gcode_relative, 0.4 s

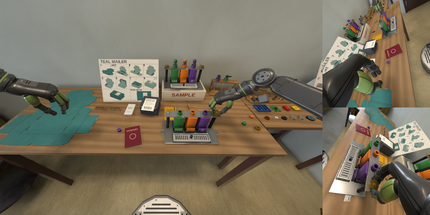R 495 -288 137, -1 0 -100, 31 95 0, 19, tips 13 30 124, 24 65 125, 6 62 125, -10 41 63, -21 40 57. L 399 398 237, 0 0 -100, -47 88 0, 14, tips 15 -32 124, 23 -61 126, 7 -61 125, -10 -40 66, -21 -39 59. Base. Head 0 43. Camera 106 0 531, 73 0 -68, 0 -100 0

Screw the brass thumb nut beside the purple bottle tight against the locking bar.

T1 G91 G1 X-1.6 Y0.0 Z0.4 A-0.3 B0.3 C-36.7 S4.2
T1 M100 (thumb) 1.2 0.3 0.4
T1 M100 (index) 0.2 -1.4 -1.3
T1 M100 (middle) 0.4 -1.7 -0.5
T1 M100 (ring) 0.1 0.0 -4.4
T1 M100 (little) -0.2 0.5 -2.7
T2 G91 G1 X-0.3 Y-0.4 Z0.3
